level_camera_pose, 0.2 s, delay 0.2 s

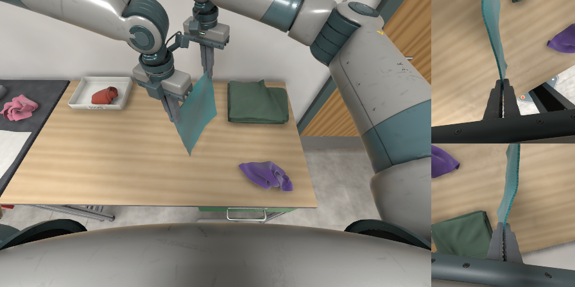R -27 426 538, 0 100 0, -90 0 43, 3. L -123 425 333, 0 100 0, 90 0 -43, 4. Base. Head 0 60. Camera 1509, 0 87 50, 100 0 0
R493607385500600500410500543003 L469606333500600500590500457004 B500500500 E500500

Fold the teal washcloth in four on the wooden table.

R493606384500600500410500543000 L469606333500600500590500457006 B465530573
